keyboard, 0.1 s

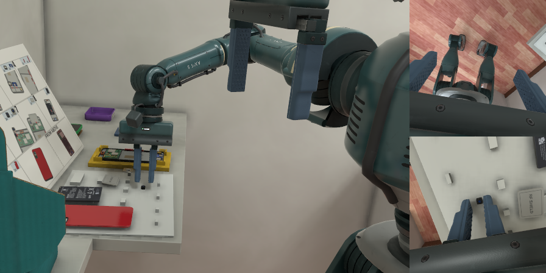R -100 388 871, 1 98 -18, -100 1 -4, 18. L 73 99 468, 0 100 0, -45 0 90, 110. Camera 421, 2 31 95, 100 -8 0

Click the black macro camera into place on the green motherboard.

R> r1 i2
